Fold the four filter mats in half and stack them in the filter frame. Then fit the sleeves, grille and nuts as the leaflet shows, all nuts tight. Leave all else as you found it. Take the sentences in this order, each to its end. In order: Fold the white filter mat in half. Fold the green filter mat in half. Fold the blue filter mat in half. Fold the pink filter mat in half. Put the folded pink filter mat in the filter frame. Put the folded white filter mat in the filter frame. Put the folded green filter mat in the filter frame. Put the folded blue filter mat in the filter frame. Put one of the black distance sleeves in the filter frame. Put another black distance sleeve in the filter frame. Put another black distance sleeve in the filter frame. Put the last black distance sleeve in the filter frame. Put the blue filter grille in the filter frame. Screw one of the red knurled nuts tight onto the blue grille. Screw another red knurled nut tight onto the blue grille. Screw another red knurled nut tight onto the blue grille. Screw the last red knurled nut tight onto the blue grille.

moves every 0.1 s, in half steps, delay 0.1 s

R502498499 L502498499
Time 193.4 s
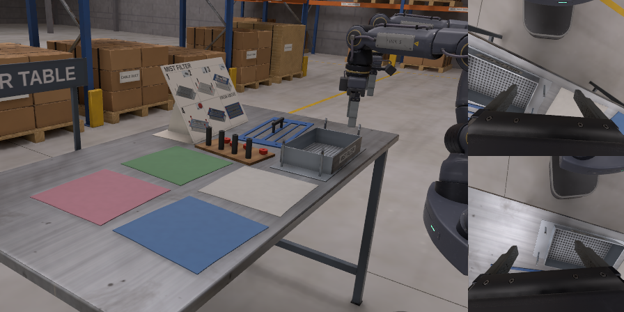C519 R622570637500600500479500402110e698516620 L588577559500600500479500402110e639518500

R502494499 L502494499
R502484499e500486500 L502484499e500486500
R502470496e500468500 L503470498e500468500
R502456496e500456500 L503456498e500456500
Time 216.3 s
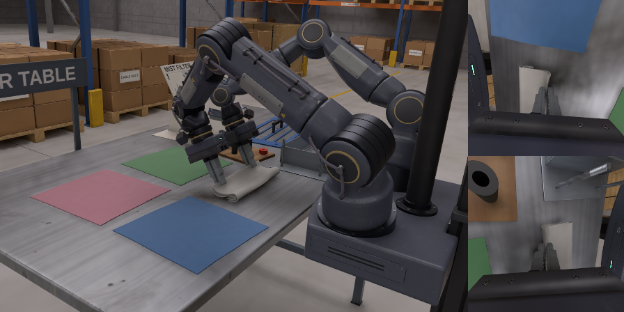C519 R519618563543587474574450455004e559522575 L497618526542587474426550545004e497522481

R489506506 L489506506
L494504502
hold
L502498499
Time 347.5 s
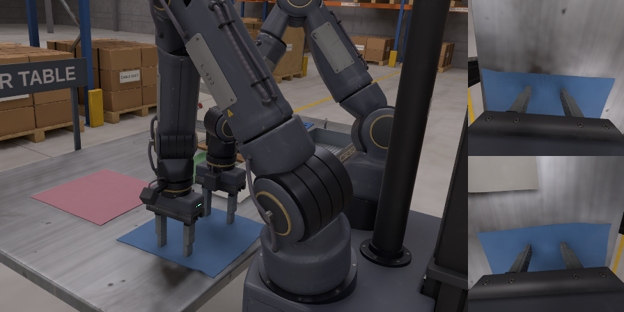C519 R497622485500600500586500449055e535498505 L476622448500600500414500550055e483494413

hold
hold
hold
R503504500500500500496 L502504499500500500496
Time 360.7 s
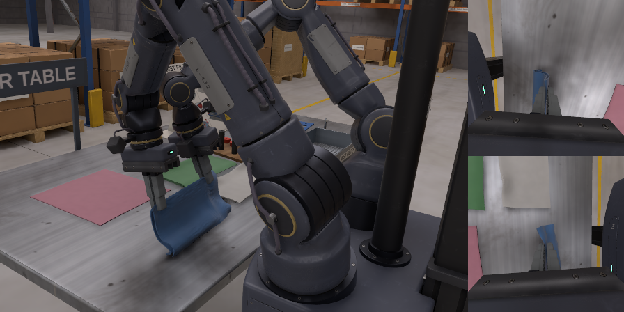C519 R489602492532594509584476451005e532500505 L466602454520597488416524549004e481493406

R481520512493500488500 L480520510491500489500
R481522512494500489500 L481520512493500488500
R483522514494500489500 L483522511494500489500
R483522514494500489500 L482522509494500489500
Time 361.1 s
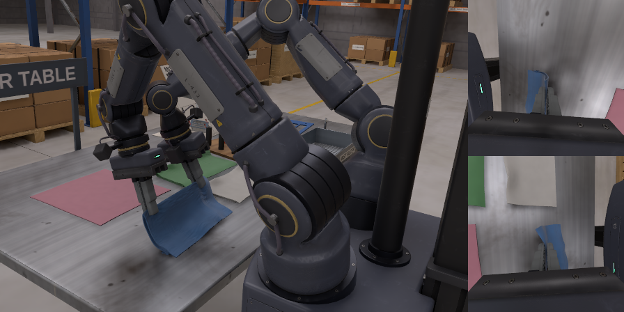C519 R485607495540592505582467452004e525508507 L462607456528594483418533548004e475500412

R483522511494500489500 L482522509493500491500
R483522511494500489500 L482522509493500491500
R486522511494500489500 L483522508494500489500
R486522511495500491500 L485520510495500491500
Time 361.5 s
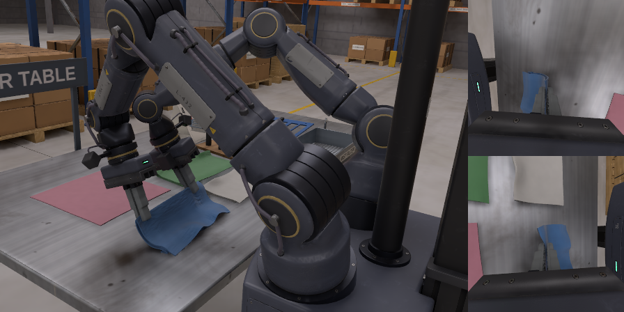C519 R480611497547588501579459454004e519516509 L458612458535591479421541546004e469507418

R487520510497500492500 L486520508495500494500
R489518509498500494500 L488518507495500494500
R491518507498500494500 L487516506496500495500
R491516507498500494500 L488514504496500495500
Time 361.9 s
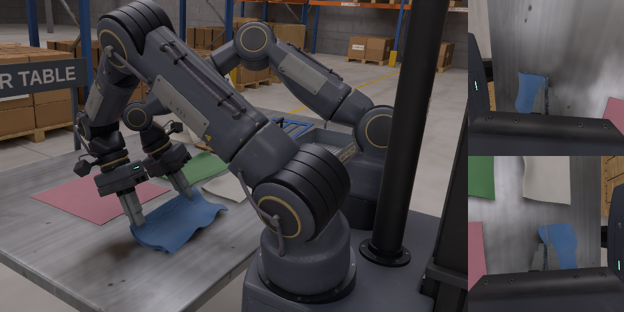C519 R477616499552586498576453455004e514523509 L455616460540588476424547544004e465514422

R492512506496500495500 L491514505
R492510506498500497500 L491512505498500497500
R495506504
hold
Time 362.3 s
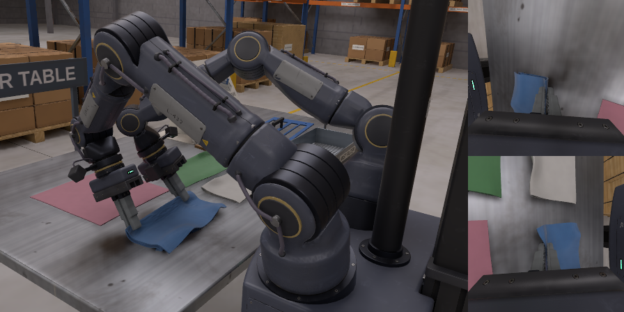C519 R475619500554584496575450456004e511529509 L452619462543587475425550543004e462519425

hold
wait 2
R508492497501500502500 L508492497501500502500
R512484496502500503500 L512486493502500503500
R515478493505498506500 L515480490503500508500
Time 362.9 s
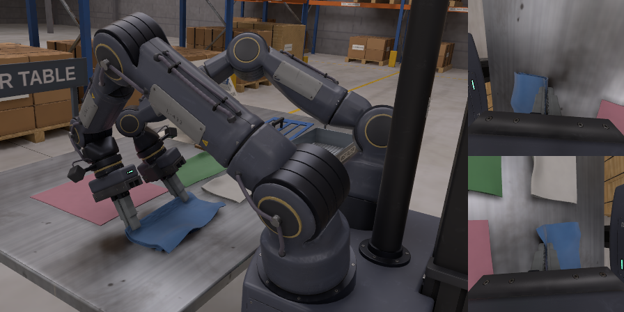C519 R475619500554584497575450456004e511529509 L453618462543587475425549543004e462519424

R517478492503498508500 L517478492503500508500
R517476489505500509500 L517476492503502508500
R517474489505500509500 L518476491505502509500
R520474490505500509500 L521474488506500511500
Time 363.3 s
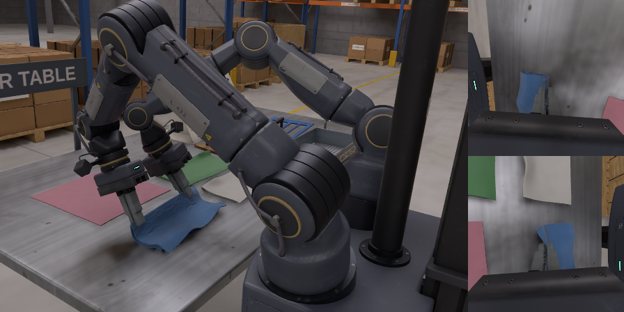C519 R478614499549587499578456455004e515522509 L455615460538590478422544545004e465513421

R521472488506500511500 L521472488506500511500
R521470488507500512500 L521470488506500511500
R521470488507500512500 L521470488506500511500
R523470487507500512500 L523470487507500512500
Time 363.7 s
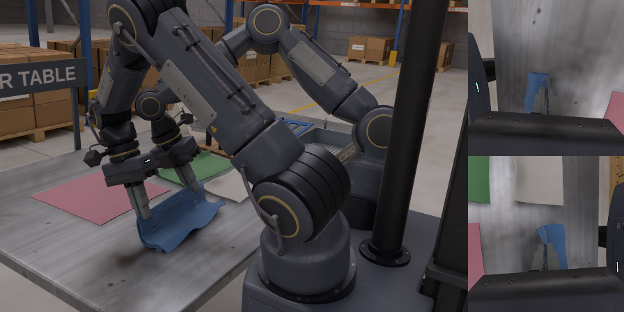C519 R482609496543590503581464453004e521513508 L459609458531593481420536547004e471504416

R523468487507500512500 L523470487508500514500
R523466487508500514500 L523468487510500515500
R521468488510500515500 L523466487510500515500
R523468487510500515500 L524466489508500514500
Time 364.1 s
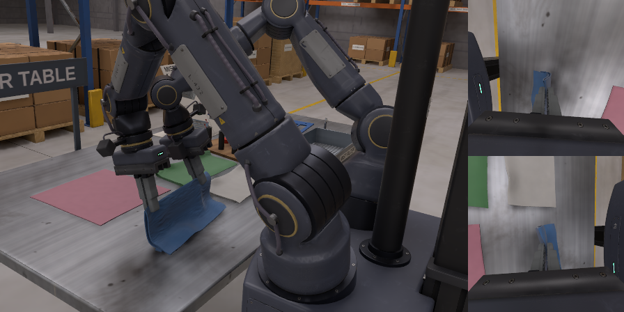C519 R486603494534594508583473452004e529504506 L464603455522597487416526548004e478496409

R526468487510500515500 L524468489507500515500
R526470487508500514500 L524472486507500515500
R527472486507500512500 L528472483508500514500
R529476482507500512500 L529476482507500512500
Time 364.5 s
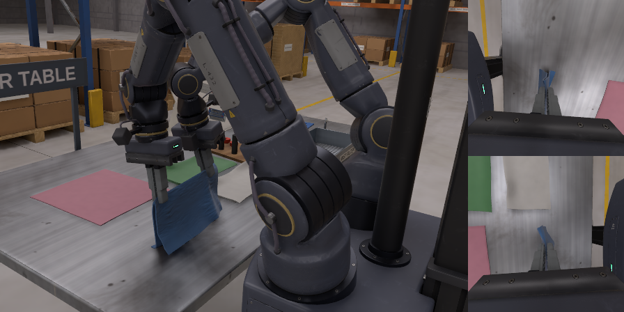C519 R491596491524596514586486450004e538496504 L468597453512599493414514550004e486490401

R532478482506500511500 L530478484506500511500
R535480483506500511500 L534480481505500509500
R536482481505500509500 L535482480505502509500
R535484480505500506500 L535486480503500508500
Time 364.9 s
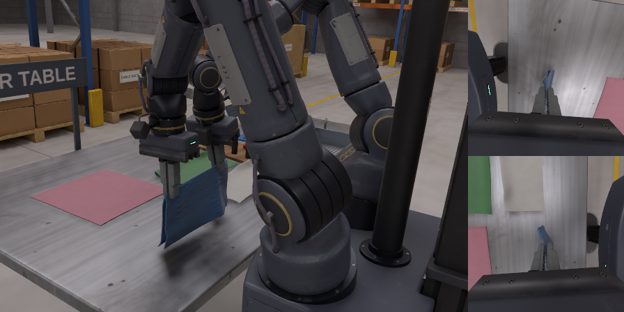C519 R497592488516597518586495450004e546490502 L475592449504600497414505550004e494485393

R535488480504500505500 L535488480504500505500
R535494480 L534492481502500503500
R534496481 L534496481
R532498482 L532500482
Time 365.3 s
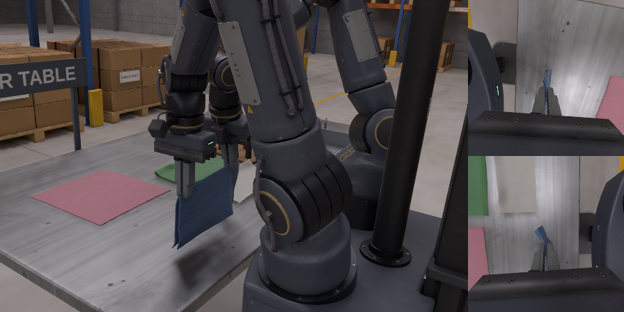C519 R504590483513597521587500450004e553487500 L481590445500600500414500550004e500483386

R530500484 L529500482
R529502485 L528500483
R526502487 L524502486
R523502490 L523504487
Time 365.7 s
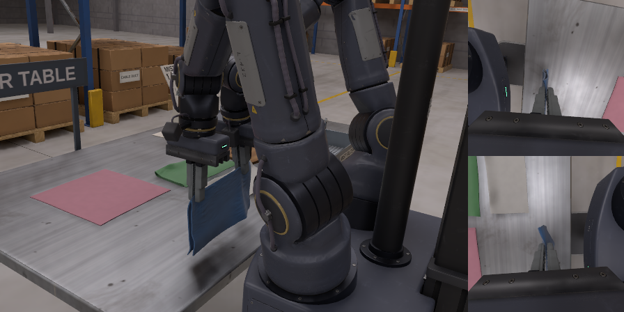C519 R510590480513597521587499450004e556485499 L487590441500600500414500550004e503483382

R520502490 L520504490
R512502493 L512500493
R506500498
hold
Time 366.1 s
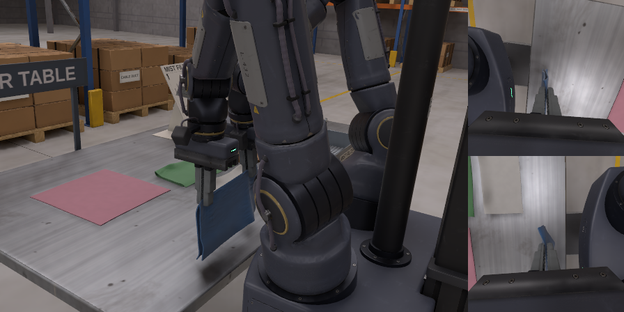C519 R513590478513597521587499450004e557485499 L491591439500600500414500550004e505483380

R503500500501500502500
hold
hold
hold
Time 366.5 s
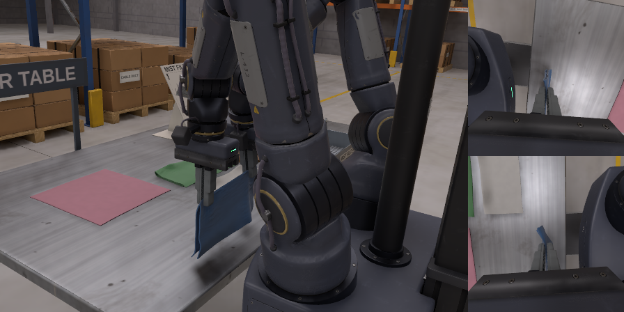C519 R513590478513597521587500450004e557485499 L491591439501600500414501550004e505483380

hold
hold
hold
hold
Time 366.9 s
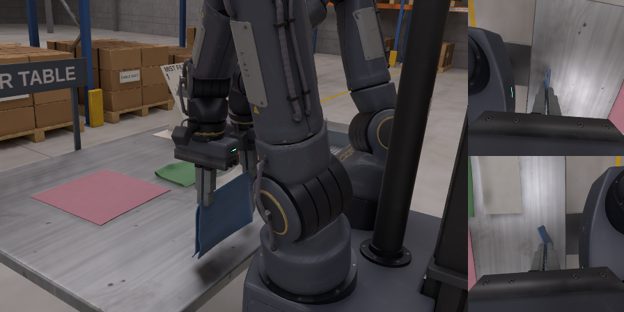C519 R513590478513597521587500450004e557485499 L491591439501600500414501550004e505483380

hold
hold
hold
hold
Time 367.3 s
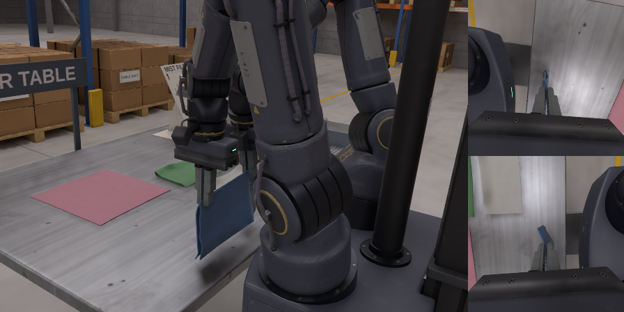C519 R513590478513597521587500450004e557485499 L491591439501600500414501550004e505483380

hold
hold
hold
hold
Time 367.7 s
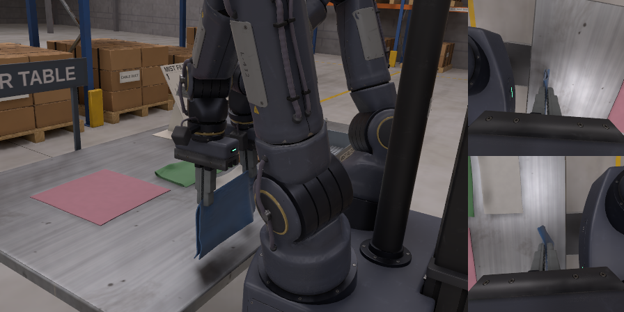C519 R513590478513597521587500450004e557485499 L491591439501600500414501550004e505483380

hold
hold
hold
hold
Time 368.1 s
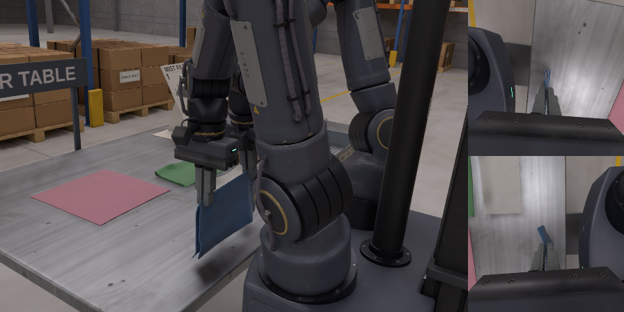C519 R513590478513597521587500450004e557485499 L491591439501600500414501550004e505483380

hold
hold
R494498505 L494498505
R483496511 L483498511
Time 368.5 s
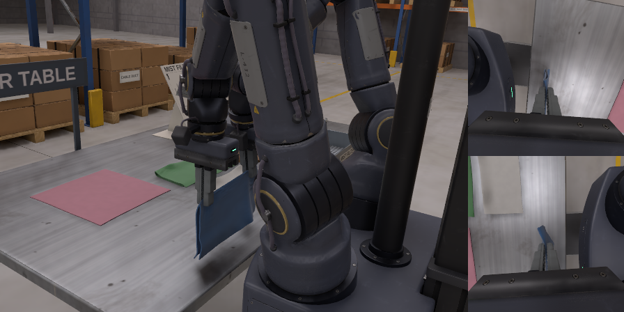C519 R513590478513597521587500450004e557485499 L491591439501600500414500550004e505483380

R474496515 L474498515
R469498519 L471498518
R466498522 L466496519
R463498521 L463496521
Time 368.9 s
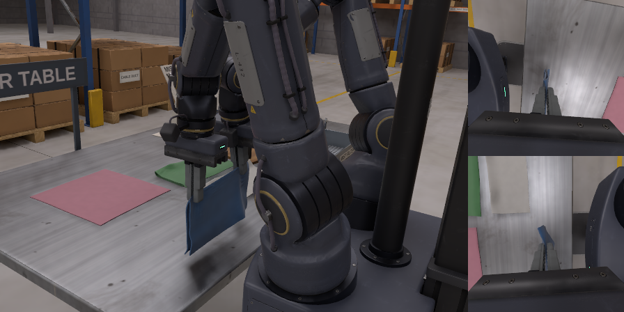C519 R507590482513597521587499450004e555486499 L485590443501600500414501550004e502483384

R462496523 L462496523
R459496525 L459498525
R454498526 L455498528
R454498526 L453498527
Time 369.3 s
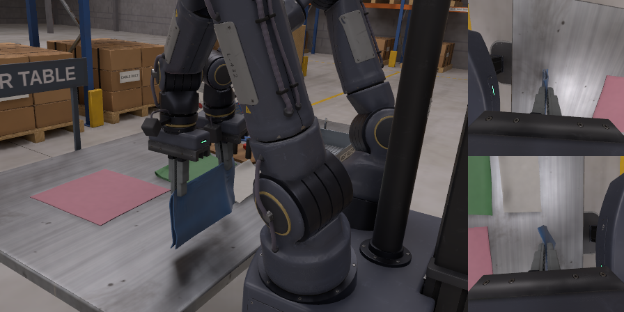C519 R499590486513597521587499450004e550488501 L476590448501600500414501550004e498484389

R453498527500500503500 L451496528
R454498529 L453498527
R452498530 L454498529
R451498528 L452498530500500503500
